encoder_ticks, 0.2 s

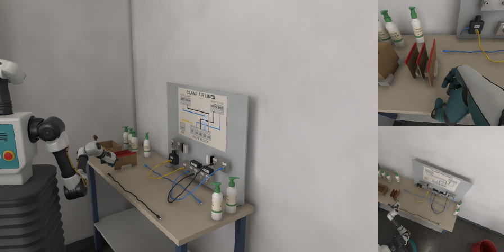R joints 3 12 111 -14 -75 90, 489 -342 80, 55 23 -80, 29 -95 -8, 14, tips 18 26 106, 17 67 108, 7 44 74, -10 40 66, -21 39 59. Torso joints 401. Base. Camera -1381 -679 809, 96 -9 -26, -10 -100 0
2083,2180,3308,1886,1198,3069,14,18,26,106,17,67,108,7,44,74,-10,40,66,-21,39,59,401,0,0,2048

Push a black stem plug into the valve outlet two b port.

2056,2191,3303,1921,1261,2990,14,18,26,106,18,67,107,7,44,74,-10,40,65,-21,39,59,401,0,0,2048
